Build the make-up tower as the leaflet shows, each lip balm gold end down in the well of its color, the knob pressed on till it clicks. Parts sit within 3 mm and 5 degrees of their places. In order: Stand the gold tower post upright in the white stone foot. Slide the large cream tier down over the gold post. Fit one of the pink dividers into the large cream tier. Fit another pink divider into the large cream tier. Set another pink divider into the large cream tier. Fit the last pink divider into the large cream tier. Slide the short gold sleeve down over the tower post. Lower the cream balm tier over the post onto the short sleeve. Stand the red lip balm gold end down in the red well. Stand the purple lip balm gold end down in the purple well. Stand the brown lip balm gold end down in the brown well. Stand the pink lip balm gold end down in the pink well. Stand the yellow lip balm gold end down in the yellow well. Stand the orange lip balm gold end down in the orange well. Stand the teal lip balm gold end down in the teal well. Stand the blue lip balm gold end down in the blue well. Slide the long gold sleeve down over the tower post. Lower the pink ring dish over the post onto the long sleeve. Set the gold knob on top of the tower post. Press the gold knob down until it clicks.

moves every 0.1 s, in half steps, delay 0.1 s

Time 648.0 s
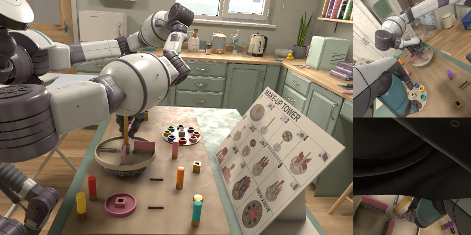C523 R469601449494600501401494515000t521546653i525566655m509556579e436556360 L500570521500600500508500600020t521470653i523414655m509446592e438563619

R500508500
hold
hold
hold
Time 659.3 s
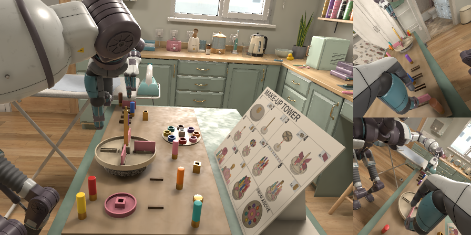C523 R461567394496600503492497600019t521530653i523585655m509555593e373542314 L454604559501600494480506598008t521462653i524422655m509446593e358556648

R487508426496552496500e408516471
R489506428496552496500e414524475
R491508434498548498500e424530479
R492518450498536498500e446532486
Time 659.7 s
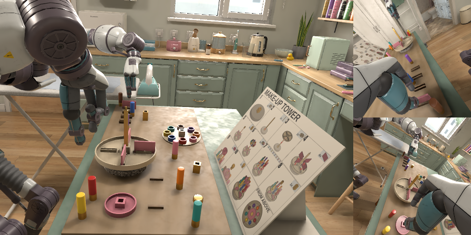C523 R459568378499600501531499595019t521530653i523585655m509555593e355547308 L453604559501600494480506598008t521462653i524422655m509446593e358556648

R494524468498522498500e462520492
R498518486498510498500e480512496
Re496500500
hold
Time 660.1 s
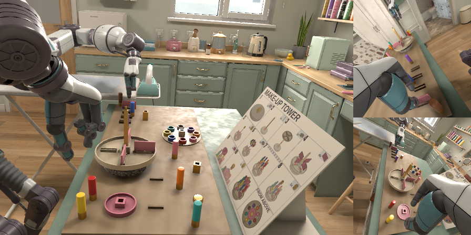C523 R458572372500600500545500590019t521530653i523585655m509555593e350550307 L454604559501600494480506598008t521462653i524422655m509446593e358556648

hold
L500520500
L500542500500500498500t500498500
L500548502t500495500i500504500e496504500
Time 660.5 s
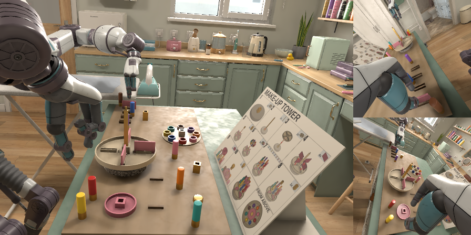C523 R458572372500600500544500590019t521530653i523585655m509555593e350549307 L454606559501600494480506598008t521462653i524422655m509446593e358556648

L500542502
L502524500t500495500
L500508500t500496500i500504500
Lt500496500i500504500
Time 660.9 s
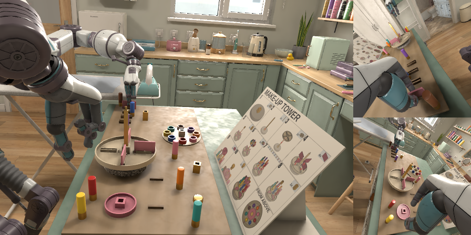C523 R458572372500600500544500590019t521530653i523585655m509555593e350549307 L454615559501600494480506598001t521457653i524426655m509446593e358556648

Lt500496500
Lt500496500i501504500
Lt500496500i501504500
Lt500499500i500501500
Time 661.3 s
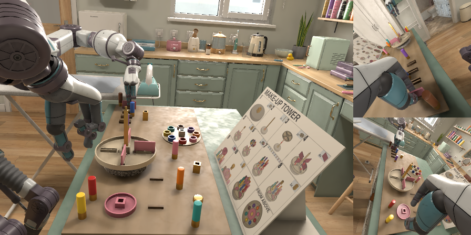C523 R458572372500600500544500590019t521530653i523585655m509555593e350549307 L454615559501600494480506598000t521453654i524430655m509446593e357556648

Lt500495498i500504498m500500498
Lt501491497i501508497m500501496
L500498500t501490496i502510496
L500484500t501490497m500500496
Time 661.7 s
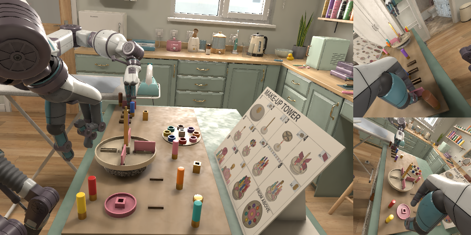C523 R458572372500600500544500590019t521530653i523585655m509555593e350549307 L454615559501600494480506598000t521451653i524431655m509446591e357556648

L500470500m500500496
L500466500m500500496
L500470500m500500496
L502482500
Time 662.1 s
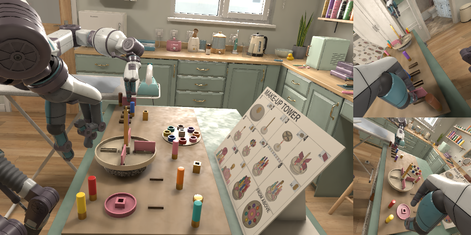C523 R458572372500600500544500590019t521530653i523585655m509555593e350549307 L454609559502600494480506598000t522451653i525431654m509446586e357556648

Lm500500496
L500500500
Lm500500496
hold
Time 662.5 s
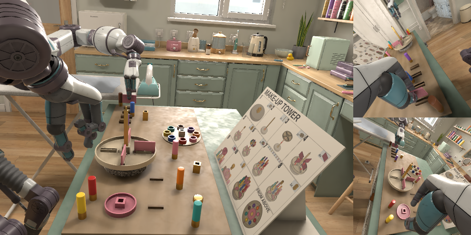C523 R458572372500600500544500590019t521530653i523585655m509555593e350549307 L454607559501600494480506598000t522451653i525431654m509446582e357556648

hold
L500472498m500498499
L500442494
L502422480e526512500
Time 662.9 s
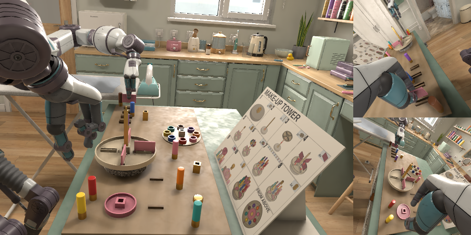C523 R458572372500600500544500590019t521530653i523585655m509555593e350549307 L454603559502600494480506598000t522451653i525431654m509445579e358556648

L502416460
L503426432
L503446406
L503464390
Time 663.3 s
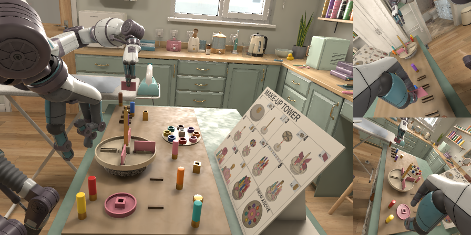C523 R458572372500600500544500590019t521530653i523585655m509555593e350549307 L454586548502600494480506598000t522451653i525431654m509444579e372559647

L503476384
L503484382
L503488380
L503490380
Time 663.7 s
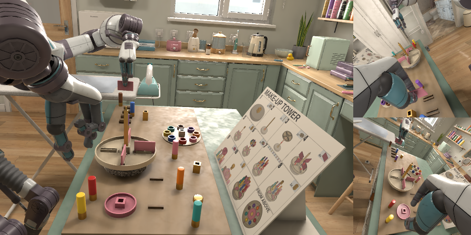C523 R458572372500600500544500590019t521530653i523585655m509555593e350549307 L455581523501600495480505598000t522451653i525431654m509444579e400563641

L501496380e630512445
L501502380
L501506380498498498500
L503514382
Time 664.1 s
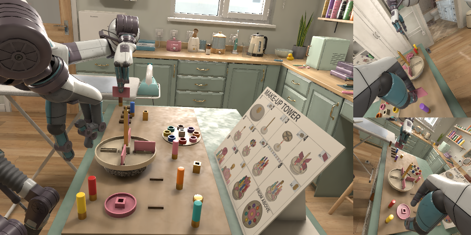C523 R458572372500600500544500590019t521530653i523585655m509555593e350549307 L455581496501600495480506598000t522451653i525431654m509444579e430566626

L503522382e609508411
L503528384e601510403
L501530384e593510399
L503532384e585512395
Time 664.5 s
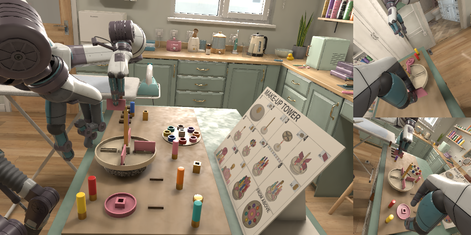C523 R458572372500600500544500590019t521530653i523585655m509555593e350549307 L456585474501600494479506598000t522451653i525431654m509444579e448567610

L503534386e575510397
L503534392
L503532404
L503534434498500498500
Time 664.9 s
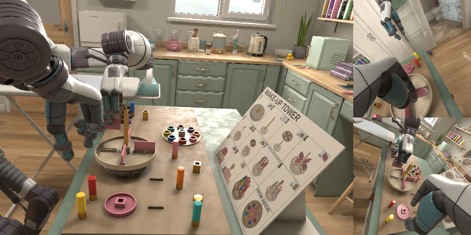C523 R458572372500600500544500590019t521530653i523585655m509555593e350549307 L457592446501600494479506598000t522451653i525431654m509444579e468570581

L502536468
L502530492t502491497m500500499
L502522500
hold
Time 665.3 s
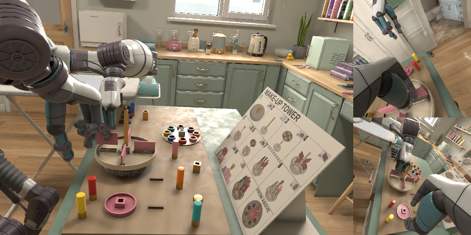C523 R458572372500600500544500590019t521530653i523585655m509555593e350549307 L457599439502600494479507598000t522451653i525431654m509444579e469574578

L500504500
hold
hold
hold
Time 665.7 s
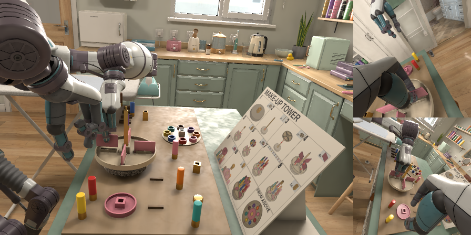C523 R458572372500600500544500590019t521530653i523585655m509555593e350549307 L457600439502600493479507598000t522451653i525431654m509444578e469574578

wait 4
L500502500
L502504500
L500508500
L500510500
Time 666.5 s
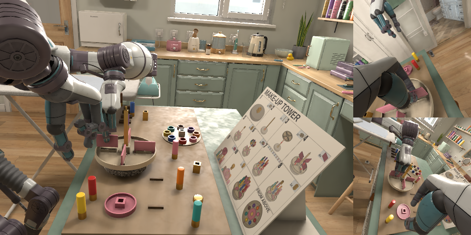C523 R458572372500600500544500590019t521530653i523585655m509555593e350549307 L457600439502600493479507598000t522451653i525431654m509444578e469575578

L500512500
L500512502
hold
L500502500
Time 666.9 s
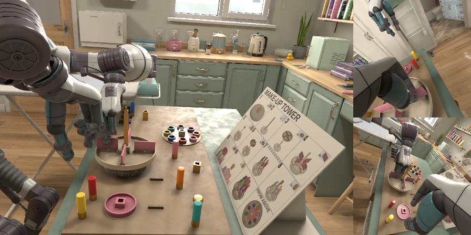C523 R458572372500600500544500590019t521530653i523585655m509555593e350549307 L457603439502600493479507598000t522451653i525431654m509444578e469576578

hold
hold
hold
L500506498500498500500t501495499i500505499
L500510498500496500500t500501500i500501500
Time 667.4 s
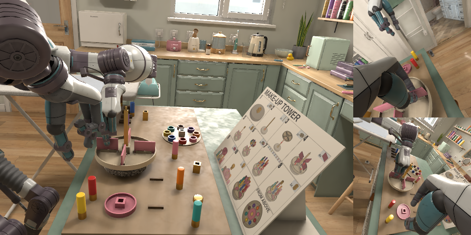C523 R458572372500600500544500590019t521530653i523585655m509555593e350549307 L457603439502600493479507598000t522451653i525431654m509444578e469576578

Li500499500e500494498
hold
Lt501500500i500499500
Lt500501500i500499500
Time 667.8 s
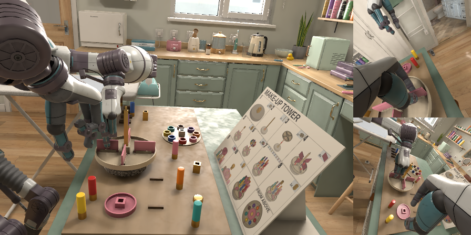C523 R458572372500600500544500590019t521530653i523585655m509555593e350549307 L457604439502600494477507597000t522453653i525429655m509444578e469576578

L500500500t500506500i499495500m500500501
Lt500510500i499491500m500500502
Lt500508500i499493500m500501509
Li499497500m500501506
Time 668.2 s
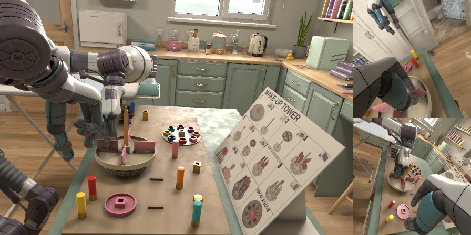C523 R458572372500600500544500590019t521530653i523585655m509555593e350549307 L457604439502600493478507597005t522459653i524423655m509444580e469576578

Lt500501500m500501509
Li500501500m500500506
R504502502500502502500t500501500i500499500 L500496500m500500506
R520508516504510504500 L500476500
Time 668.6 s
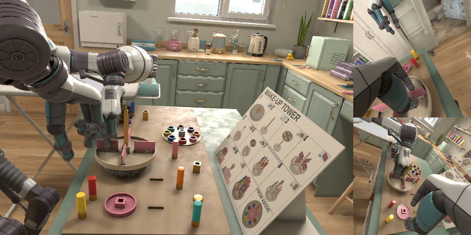C523 R458572372500600500544500590019t521530653i523585655m509555593e350549307 L457604439502600493478507597008t522462653i523422655m509446590e469576578

R538518532508522504500 L500454500m500500502
R560528550514532506500t500501500 L502436500
R574534563518540506500 L500424498m500500501
R581536569518544508500e550494510 L502410498502500500500e508444484
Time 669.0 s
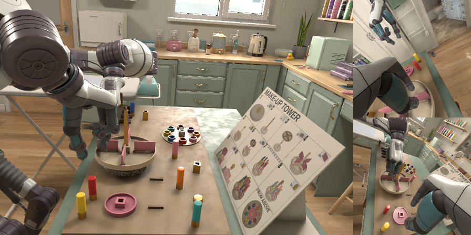C523 R466575379497600506557497582018t521531653i523585655m509555593e355549308 L457595439502600493478507597008t522462653i524422655m509446592e470572577

R581538569518546508500e554490512 L502404502e506438486
R581538571520546506500e554492514 L508400512e500444496
R581540573520546506500e556492516 L516406526500504500500e492452510
R581540573518548506500e562488522 L532426552502508500500e482474538
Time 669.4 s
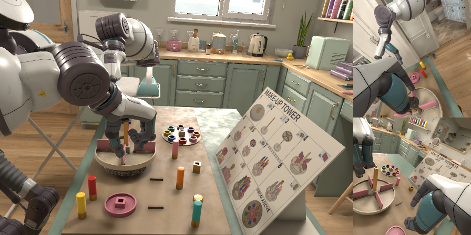C523 R485584397494597524584492554018t521532653i523585655m509555593e371547312 L458572440502600494478506597008t522462653i524422655m509446593e470557576

R581540573518548506500e564486526 L547454580502510500500t500502500i500498500e470500562
R583540573518546506500e568482531 L559482598502514502500t500506500i499494500e461522578
R581540573518546506500e574480537 L563504606504516502500t500508500i499492500e457530580
R581540573520548506500e578482543 L563516606504514502500i499494500e455532574
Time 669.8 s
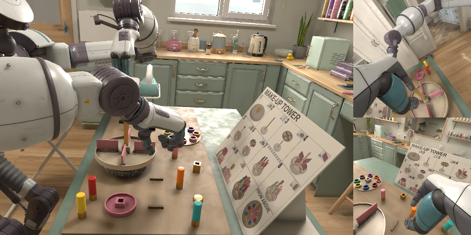C523 R501592411497593537596493525018t521532653i523585655m509555593e383544317 L467563455502600495485505599011t521464653i523420655m509446593e465558587

R579538573520548506500 L561514604504514500500e455528568
R577538571518546506500 L561514606506514500500e458524560
R572538565516542504500 L563516606506514500500e460518552
R552538548510530502500 L563514602504514500500e464516544
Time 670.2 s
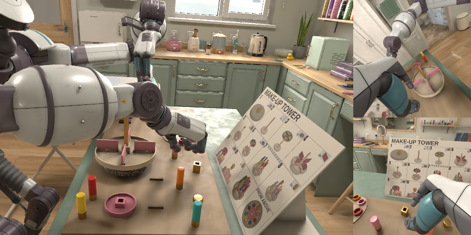C523 R521601429508586550599499487018t521532653i523585655m509555593e405541330 L481566482501600498498502600019t521470653i523414655m509446593e452565605

R532536528506520502500 L557516594504514502500e468514538
R514522512 L539522570504510502500e478512524
L524526542504506500500e486508514
L512518518
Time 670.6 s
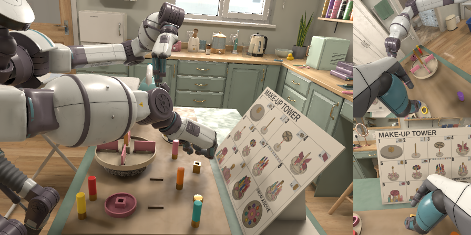C523 R527607435512584553597502475018t521532653i523585655m509555593e410543333 L492570501500600499507501600020t521470653i523414655m509446593e446568611

hold
R500502500 L500502500
hold
hold
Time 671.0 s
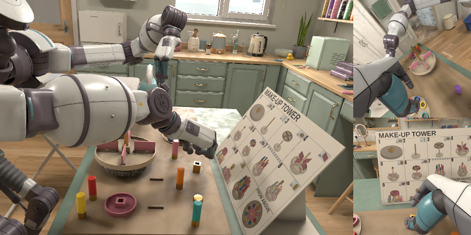C523 R527607435513584553597501475018t521532653i523585655m509555593e410544333 L493572502500600500507500600020t521470653i523414655m509446593e446568612

hold
R500520500
R500540500500502498500t500501500i500498500
R500550500t500505500i500495500
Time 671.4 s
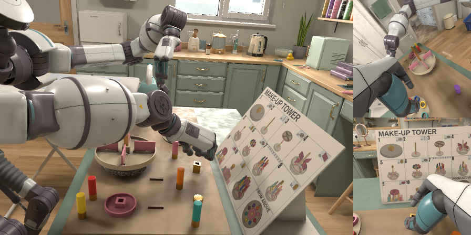C523 R527611435513584553597501474017t521532653i523584655m509555593e411546333 L493572502500600500507500600020t521470653i523414655m509446593e446568612

R500542500500502500500
R498526500t500504500i501495500
Rt500504500i501495500
Rt500504500i501495500
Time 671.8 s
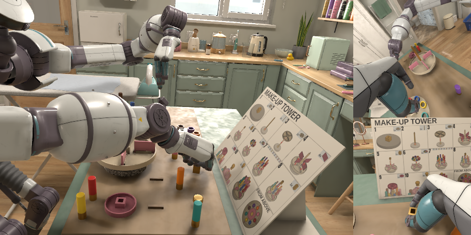C523 R527617435514584553596501474010t522536653i523579655m509555593e411550333 L493572502500600500507500600020t521470653i523414655m509446593e446568612

Rt500504500i501495500
Rt500502499i500497499m500500499
Rt500506498i500494498m500500497
Rt501510497i501490497m500499496
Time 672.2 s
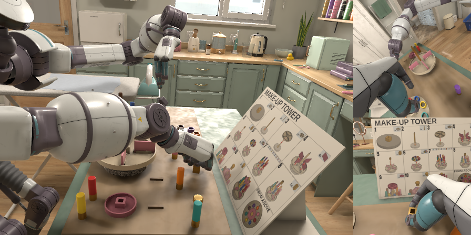C523 R527617435514584553596501473008t522538653i524577655m509555592e411550333 L493572502500600500507500600020t521470653i523414655m509446593e446568612

Rm500499496
Rt501510497i502490497m500500496
R500498500m500500496
R500484500m500500496
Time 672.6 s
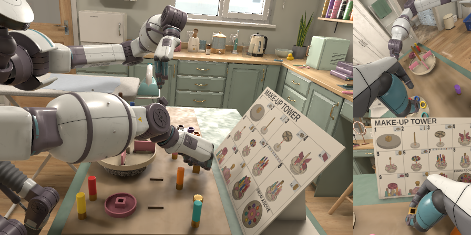C523 R527617435514584553596501473006t522539653i524576655m509554587e411550333 L493572502500600500507500600020t521470653i523414655m509446593e446568612

R500470500t501510498m500500496e496480500
R500464500e496474500
R500468500m500500496
R500482500
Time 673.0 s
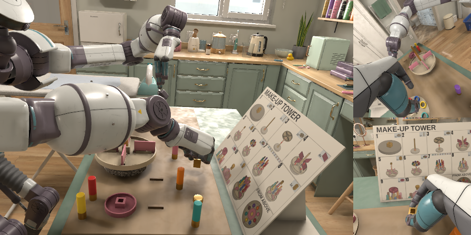C523 R527611435514584552596501473006t521538653i524576655m509554583e411547333 L493572502500600500507500600020t521470653i523414655m509446593e446568612

Rm500500497
Rm500501498
hold
R500498500
hold
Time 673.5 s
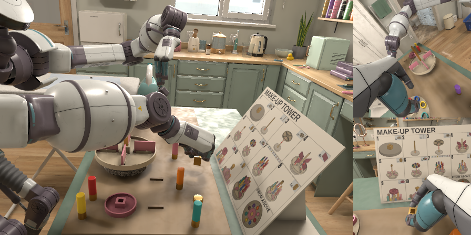C523 R527609435514584552596501473007t521538653i524576655m509555579e410546333 L493572502500600500507500600020t521470653i523414655m509446593e446568612

hold
hold
R480482502500498500500
R456460504500496500500
R432438505500494500500e456466476
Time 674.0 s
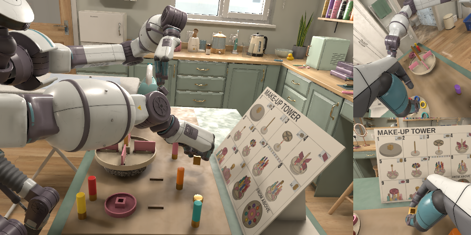C523 R524607435513584553597501474007t521539653i524576655m509555579e407544331 L493572502500600500507500600020t521470653i523414655m509446593e446568612

R416426507500492502500e446460472
R412420507500490502500e440462470
R410420507500490502500e440464474
R410420509500490502500e440466476
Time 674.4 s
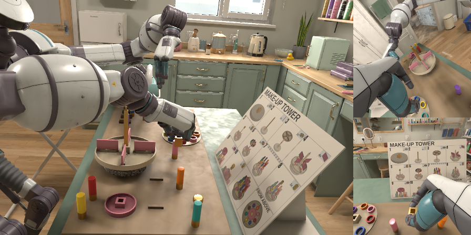C523 R506591436511584553598501480007t521539653i524576655m509555579e395536325 L493572502500600500507500600020t521470653i523414655m509446593e446568612

R410420509500490502500e444486474
R408418509500488502500e448502474
R408420507500488504500e454510476
R414422507498490504500e460504480
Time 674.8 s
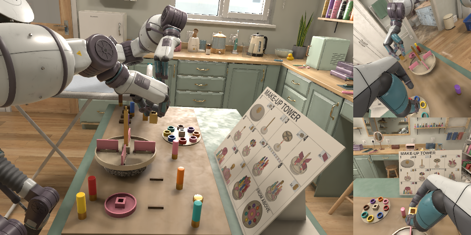C523 R488575438507584553599501486007t521539653i524576655m509555579e386534320 L493572502500600500507500600020t521470653i523414655m509446593e446568612

R422432507498490502500
R444464506500492502500
R468494504t502511497m500501499
R488514500
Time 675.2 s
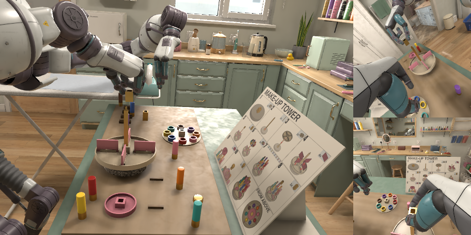C523 R472562439504585553600501492007t521539653i524576655m509555579e378534317 L493572502500600500507500600020t521470653i523414655m509446593e446568612

R500516500
R502512500500498502500
hold
hold
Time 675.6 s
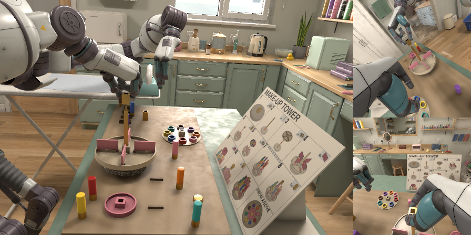C523 R470565439502585553600502493007t522539653i524576655m509556578e377536316 L493572502500600500507500600020t521470653i523414655m509446593e446568612

hold
hold
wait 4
R498504502500500498500
R498510502
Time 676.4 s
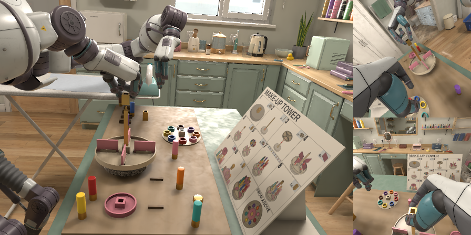C523 R470565439502585553600502493007t522539653i524576655m509556578e377536316 L493572502500600500507500600020t521470653i523414655m509446593e446568612

R498518500498500498500
R500522500
R500522500
R500520500
